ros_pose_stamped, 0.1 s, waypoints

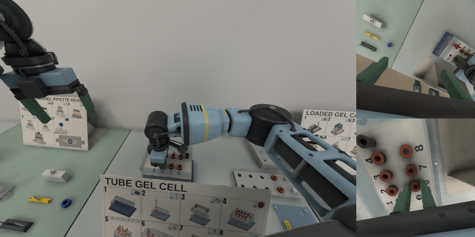R 439 0 962, 1 -1 -100, -96 28 -1, 21. L 470 239 1213, 0 0 -100, 0 -100 0, 110. Base. Camera 156 -15 1405, 79 -13 -60, -17 -99 0
right_pose: {position: {x: 0.4394, y: 0.0000, z: 0.9623}, orientation: {x: 0.598, y: -0.801, z: 0.005, w: 0.000}}
right_gripper: {position: 0.0207}
left_pose: {position: {x: 0.4696, y: 0.2389, z: 1.2130}, orientation: {x: 1.000, y: 0.000, z: 0.001, w: 0.001}}
left_gripper: {position: 0.1100}
base: {forward: 0.0000, left: 0.0000, turn_left: 0.000}

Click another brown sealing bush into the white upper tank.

right_pose: {position: {x: 0.4392, y: 0.0002, z: 0.9476}, orientation: {x: 0.601, y: -0.799, z: 0.001, w: 0.000}}
right_gripper: {position: 0.0003}
left_pose: {position: {x: 0.4699, y: 0.2391, z: 1.2134}, orientation: {x: 1.000, y: 0.001, z: 0.000, w: 0.000}}
base: {forward: -0.0002, left: 0.0003, turn_left: 0.000}
